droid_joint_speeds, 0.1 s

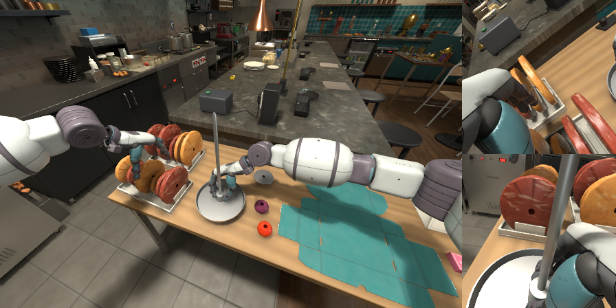R joints 101 34 -94 101 99 -43 -1, 608 93 56, -37 16 -91, 42 91 -1, 26, tips 21 32 153, 30 78 154, 6 79 155. L joints 88 81 -66 121 69 -53 25, 640 360 183, 1 0 -100, -94 35 -1, 119, tips 21 14 152, 30 -130 153, 6 -130 155. Torso joints 433. Base. Head 6 41. Camera 221 8 625, 75 8 -66, 10 -99 0

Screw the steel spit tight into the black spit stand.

[-0.09, 0.18, 0.01, 0.43, -1.47, 0.20, 1.98, 0.91, 0.000, 0.000, 0.000, 0.000, 0.000, 0.000, 0.000, 0.000, 0.000, 0.00, 0.00, 0.00, 0.00, 0.00, 0.00, 0.00, 0.00, 0.000, 0.000, 0.000, 0.000, 0.000, 0.000, 0.000, 0.000, 0.000, 0.000, 0.000, 0.000, 0.00, 0.00, 0.00]
